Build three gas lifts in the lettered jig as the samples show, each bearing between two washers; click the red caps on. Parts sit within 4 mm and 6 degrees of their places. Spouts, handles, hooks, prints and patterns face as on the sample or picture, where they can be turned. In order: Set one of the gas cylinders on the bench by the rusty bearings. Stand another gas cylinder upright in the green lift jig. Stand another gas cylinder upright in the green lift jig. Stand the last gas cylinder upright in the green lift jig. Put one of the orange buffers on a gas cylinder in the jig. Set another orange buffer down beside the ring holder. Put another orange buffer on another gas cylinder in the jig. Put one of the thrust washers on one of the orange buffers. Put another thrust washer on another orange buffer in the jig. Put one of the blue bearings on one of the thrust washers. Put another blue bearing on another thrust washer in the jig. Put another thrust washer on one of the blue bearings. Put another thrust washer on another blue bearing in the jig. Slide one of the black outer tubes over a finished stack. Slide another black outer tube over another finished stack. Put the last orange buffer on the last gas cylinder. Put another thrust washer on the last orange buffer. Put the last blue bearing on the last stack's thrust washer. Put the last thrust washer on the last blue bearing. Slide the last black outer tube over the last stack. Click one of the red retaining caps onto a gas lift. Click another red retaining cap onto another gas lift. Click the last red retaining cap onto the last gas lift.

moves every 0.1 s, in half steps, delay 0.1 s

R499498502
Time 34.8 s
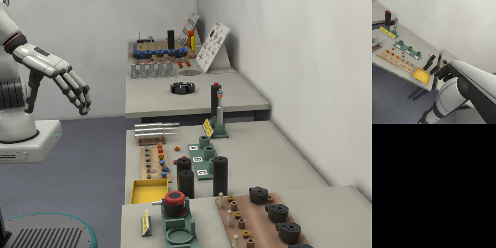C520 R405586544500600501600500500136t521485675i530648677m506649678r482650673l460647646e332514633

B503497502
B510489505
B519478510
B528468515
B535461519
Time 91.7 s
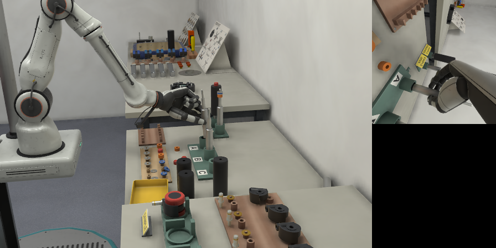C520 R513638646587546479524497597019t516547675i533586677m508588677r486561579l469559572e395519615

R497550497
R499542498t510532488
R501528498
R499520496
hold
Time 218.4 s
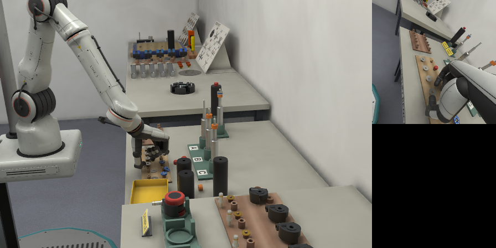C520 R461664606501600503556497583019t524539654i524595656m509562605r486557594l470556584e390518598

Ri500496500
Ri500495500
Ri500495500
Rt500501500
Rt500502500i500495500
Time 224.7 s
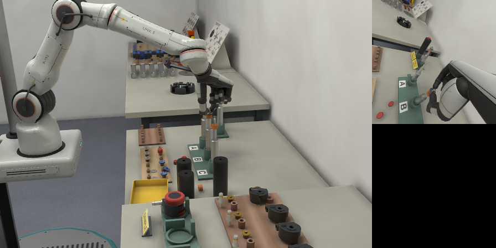C520 R519621619502600503556497583006t524547655i525584657m509563595r486560584l469558576e408525602

Rt501503499i501495497m500500499
R498498499
hold
hold
hold
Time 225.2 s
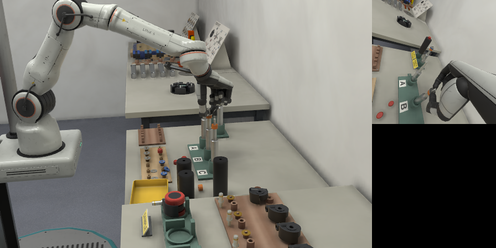C520 R519621619502600503556497583006t525546655i525583657m509563594r486560584l469558576e408525602

Rt500503499i501497498
Rt500501500i500499500
Rt500499500i500501500
hold
Rt500497500i500502500
R498496499t500497500i499503500
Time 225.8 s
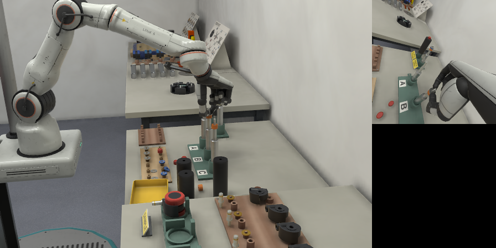C520 R519621619502600503556497583007t525545655i526584657m509563594r486560584l469558576e408525602

Rt500493500i499509500m500499505r500499503l500499502
Ri499510500m500499508r500501505
Rm500500508r500501505l500499502
Rm500500506r500501504l500500502
Rm500500504r500500503l500500502
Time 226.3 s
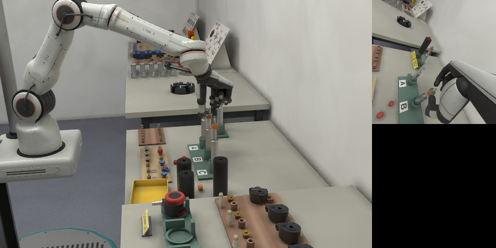C520 R519621619502600503556497583019t524538655i524595657m509562602r486560588l469557578e408525602

Rl501500502
Rr500499502l501500502
Rl501500502
Rl500500502
R498496499r500499501l500500502
R498492499r500499501l500500502
R498476499r500499501
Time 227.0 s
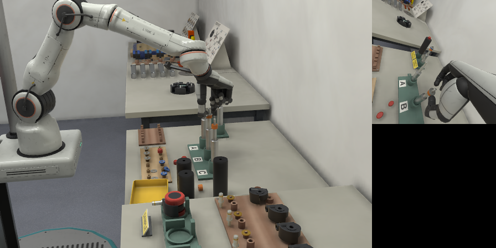C520 R519621619502600503556497583020t524538655i524595657m509562605r486559592l469556582e407525602

R498458499r500499501l501499501
R485446500r500499501l501499501
R470446504l501499501
R446480508
R423528509
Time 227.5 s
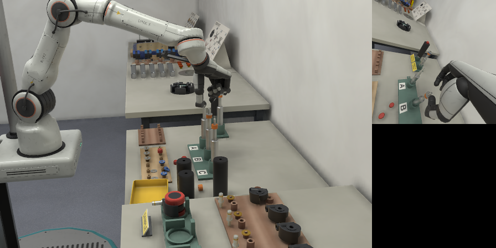C520 R515610619502600503556496583020t524538655i524595657m509562605r486557594l470555584e399521603

R412556509
R410558510
R410556510
R408556509
R410556508
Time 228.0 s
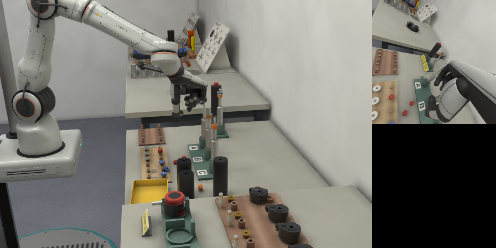C520 R492624622502600503556496583020t524538655i524595657m509562605r486557594l470555584e383516606

R412556509
R412556511
R412556511
R416556510
R428556507
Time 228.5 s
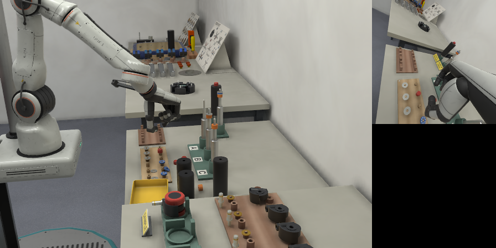C520 R468640625502600503556496583020t524538655i524595657m509562605r486557594l470555584e372514608

R453548504
R477540502
R496524501
R500508500
hold
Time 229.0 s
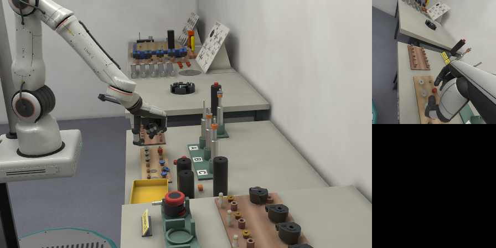C520 R459651626502600503556497583020t525538655i524595657m509562605r486557594l470555584e373514607

hold
hold
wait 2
R496514505
R495528511
R494546515
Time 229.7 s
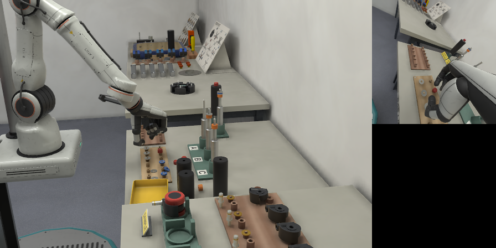C520 R459653627502600503556497583020t525538655i524595657m509562605r486557594l470555584e376514607

R494552513
R496548507
R499534502
R500516500
hold
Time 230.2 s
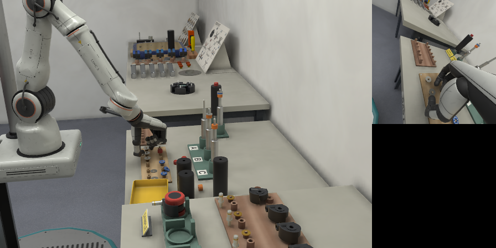C520 R458664629501600503556497583020t525538655i524595657m509562605r486557594l470555584e386516606

hold
Rt500503500i500497500
Rt500505500i500495500
Ri500495500
R498500499i501495500
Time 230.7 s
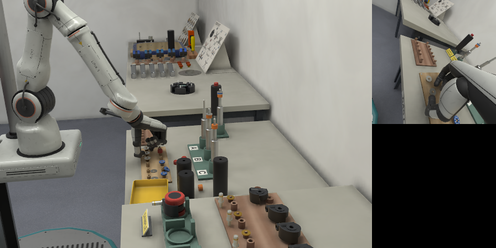C520 R458664629502600503556497583015t525541655i524592657m509562605r486557594l470555584e385516606

Rt500502500i501495500
Ri501495500
Rt499503500i500495500
Rt499504500i500495500
Ri500495500
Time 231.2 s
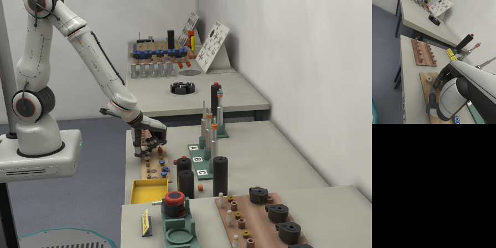C520 R458664629502600503556497583008t524545655i525585657m509562605r486557594l470555584e385516606

Rt500500499i500499499
Rt501502498i501497498m500500499r500500498l500500499
Rm500500495r500500496l501500496
Rt501503499i501497499r500500496
Ri500497499m500500495r500500496l501501496
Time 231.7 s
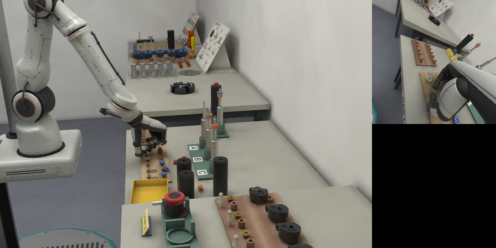C520 R458664629502600503556497583005t524546654i526583656m509562602r486557591l470555582e385516606

Rm500500496r500500496l500501497
Rm500500496r500500496l500501497
Rm500500496r500501497l500501497
R501496498
R501486498r499502498l500501499
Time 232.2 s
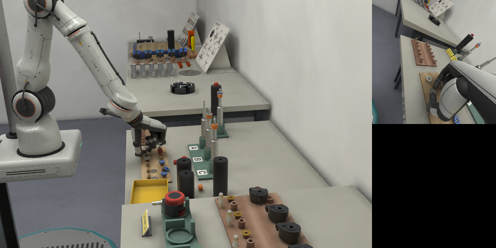C520 R458664629502600503556497583005t525546655i526583657m509562595r486557586l470557577e385516606

R501472498
R505452495
R517436490
R544432475
R569436461
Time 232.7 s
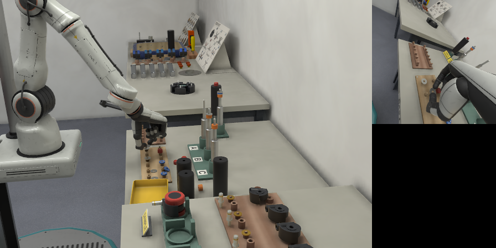C520 R461652627502600503556497583005t525546655i526582657m509562595r486559584l469558576e377514607

R580442452
R582442450
R582442452
R581442454
R581440454
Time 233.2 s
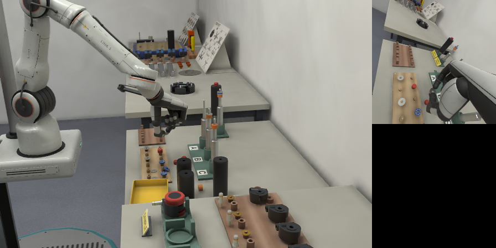C520 R483636615501600503556497583005t525546655i526582657m509562595r486559584l469558576e386516603

R579440454
R580442452
R579442454
R581440454
R579442454
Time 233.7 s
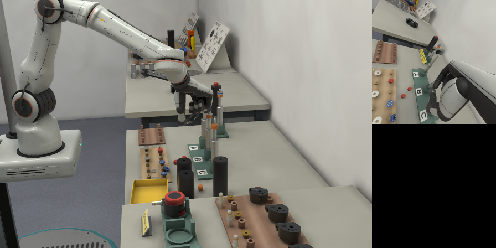C520 R505620602501600503556497583005t525546655i526582657m509562595r486559584l469558576e400522598

R577444455
R567456461
R547484474
R522514488
R505518497
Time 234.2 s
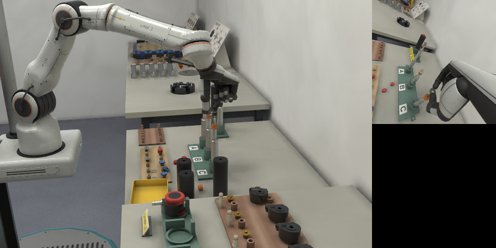C520 R522611592501600503556497583005t525546655i526582657m509562595r486559584l469558576e412530592

hold
hold
hold
hold
hold
hold
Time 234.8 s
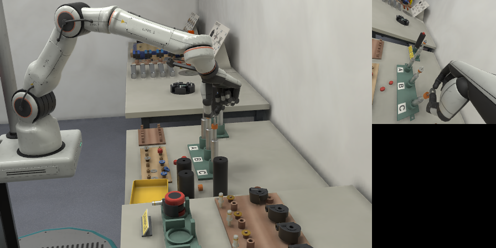C520 R523613592502600503556496583005t525546655i526582657m509562595r486559584l469558576e412530592

R498500499
R498502501
R498506501
R498506501
R498506499
R498506499
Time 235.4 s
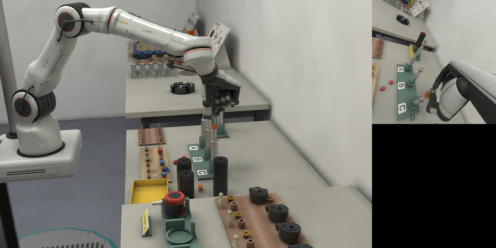C520 R523614592502600503556497583005t525546655i526582657m509562595r486559584l469558576e412530592

R498506501
R498504501
hold
R498500499
R498502499
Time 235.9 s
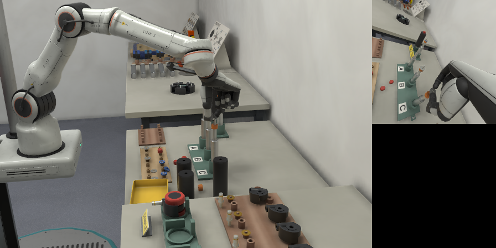C520 R523616592502600503556497583005t525546655i526582657m509562595r486559584l469558576e412530592

R498502499
R498504499
R498506499
R498510501
R498510501
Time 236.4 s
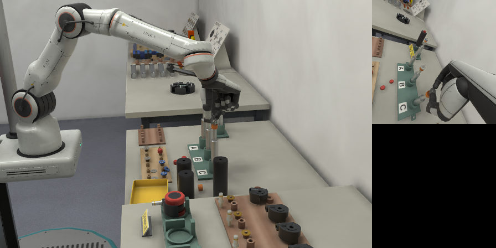C520 R523618592502600503556497583005t525546655i526582657m509562595r486559584l469558576e413530592

R498508499
R498508499
R498510499
R498510501
R498506501
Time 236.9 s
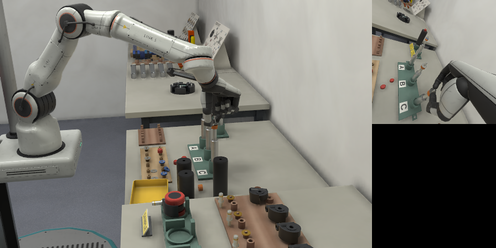C520 R523621592502600503556497583005t525546655i526582657m509562595r486559584l469558576e413531592

hold
hold
hold
hold
hold
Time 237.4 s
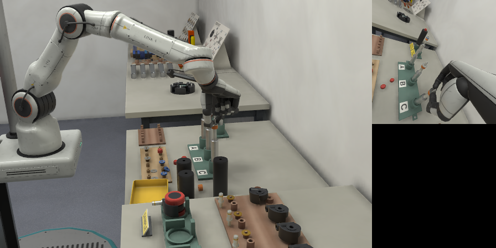C520 R523621592502600503556497583005t525546654i526582657m509562595r486559584l469558576e413531592

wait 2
Rt500502500
R498498499t500501500i500499500
R498496499t500499500i500501500
hold
Rt500497500i500502500
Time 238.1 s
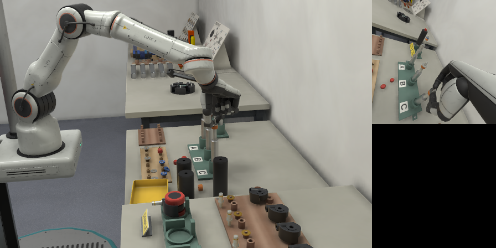C520 R523621592502600503556497583006t524546655i526583657m509562595r486559584l469558576e413531592

Rt500497500i499503500
Rt500493500i499510500m500500505r500500503l501498503
Rt500493500i499510500m500500508r500499507l501498506
Rt500496500i499508500m499500508
Rm499500506r500498504l500500505
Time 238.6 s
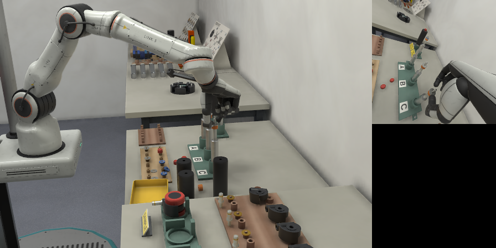C520 R523621592502600503556497583019t524538655i524594657m509562602r486558590l470556582e413531592

Rr500500503
Rm500500502r500500502
Rr500500502l501500501
hold
R498496499
R498494499
R498490501
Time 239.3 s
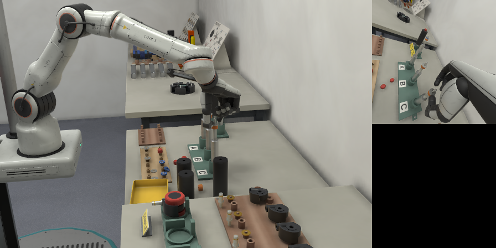C520 R523621592502600503556497583019t524538655i524595657m509562605r486557594l470556585e413531592

R498476501
R498458499
R487446496500502500500
R471450494500506500500
R449490488500508500500
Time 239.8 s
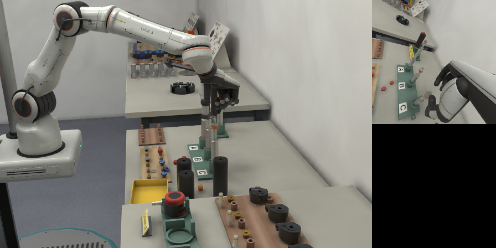C520 R520611591502600503557496582019t524538655i524595657m509562605r486557594l470556585e408527593

R430538482500510500500
R421566480500512500500
R419566479500512500500
R416568481500512500500
R420566482500512500500
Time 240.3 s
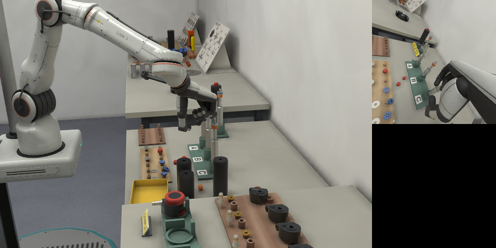C520 R500626586503600503566496575019t524538655i524595657m509562605r486557594l470556585e394520595

R418566481499512502500
R421564480499512502500
R426564481498512501500
R438562485498510501500
R461552491
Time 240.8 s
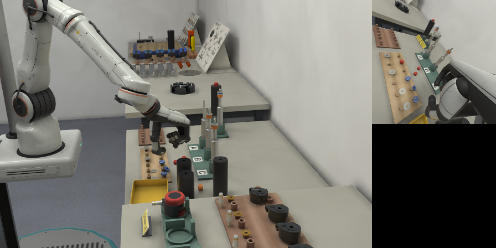C520 R480644581503600502574496567019t524538655i524595657m509562605r486557594l470556585e387518595

R482540497499502502500
R496522499
R498506499
hold
hold
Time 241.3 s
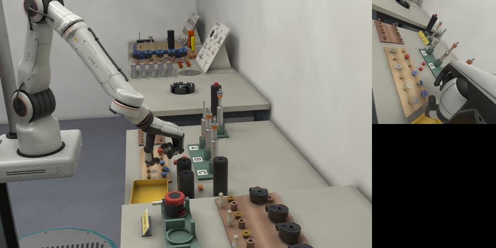C520 R477649581503600502575497566019t524538655i524595657m509562605r486557594l470556585e388518594

hold
Rt500501500i500499500
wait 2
R498512506
R499528512
R498546516
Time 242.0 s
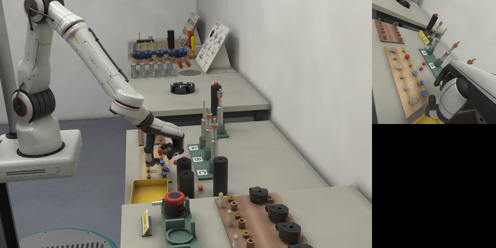C520 R477652582502600502575497566018t524539655i524595657m509562605r486557594l470556585e390519593

R498554514
R497548510
R499534504
R500516500
hold
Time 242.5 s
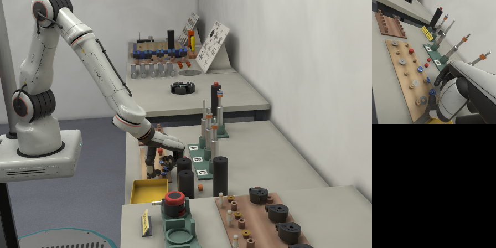C520 R477663584502600502575497566018t524539655i524595657m509562605r486557594l470556585e396522590

hold
hold
Rt500502500i500497500
Rt500504500i501494500
hold
Rt500503500i501494500
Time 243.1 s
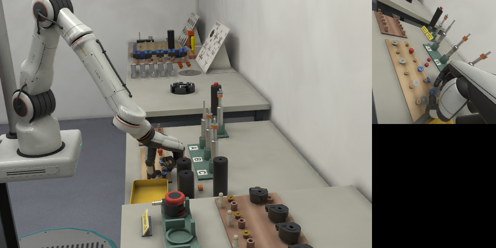C520 R477663584502600502575497566013t524542655i525590657m509562605r486557594l470556585e396522590

Rt500502500i500494500
Rt500502500i500494500
Rt500503500i501494500
Rt500503500i501494499
Rt500504500i501494499
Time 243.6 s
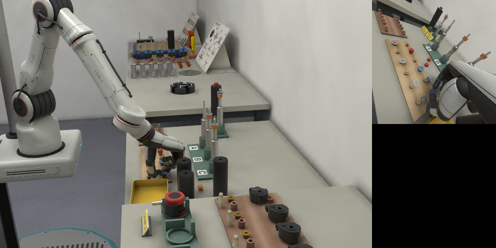C520 R477663584502600502575497566005t524545655i526582657m509562605r486557594l470556585e396522590

Rt500501499i500498499
Rt501504497i501496497m500500498r500501497l500500498
Rt501508496i501493496m500500495r500500496l501500496
Rt501509496i501492496r500500496
Rt501510496i501491496m500500495r500500496l501501496
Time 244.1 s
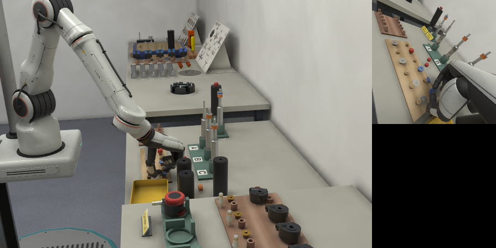C520 R477663584502600502575497566005t524545655i526581657m509562601r486557590l470556581e396522590

Rm500500496r500500496l501501496
Rm500500496r500501496
Rm500500496r500501496l500501497
R498498499m500500496r500501496l500501497
R498490499m500500496r500501496l500501497
